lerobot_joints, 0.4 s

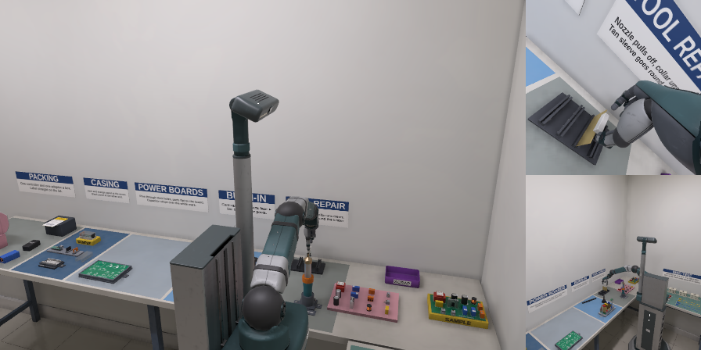R joints -93 60 55 28 0, 6 761 124, 0 0 -100, -5 100 0, 34, tips 16 13 124, 16 80 125, 7 43 74. Torso joints 589. Base. Camera 388 -864 969, -33 90 -29, 94 34 -3
{"j1.pos": -92.9, "j2.pos": 60.1, "j3.pos": 55.1, "j4.pos": 28.0, "j5.pos": 0.0, "grip.pos": 35, "thumb_x.pos": 15.5, "thumb_y.pos": 12.9, "thumb_z.pos": 124.2, "index_x.pos": 15.6, "index_y.pos": 80.5, "index_z.pos": 125.4, "middle_x.pos": 6.6, "middle_y.pos": 43.2, "middle_z.pos": 73.9, "t1.pos": 589.4, "forward.pos": 0.0, "left.pos": 0.0, "turn_left.pos": 0.0}

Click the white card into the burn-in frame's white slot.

{"j1.pos": -93.0, "j2.pos": 60.6, "j3.pos": 55.7, "j4.pos": 26.9, "j5.pos": 0.1, "grip.pos": 36, "thumb_x.pos": 15.6, "thumb_y.pos": 12.4, "thumb_z.pos": 124.2, "index_x.pos": 15.6, "index_y.pos": 80.6, "index_z.pos": 125.3, "middle_x.pos": 6.6, "middle_y.pos": 44.0, "middle_z.pos": 73.3, "t1.pos": 589.4, "forward.pos": -0.1, "left.pos": 0.0, "turn_left.pos": 0.0}
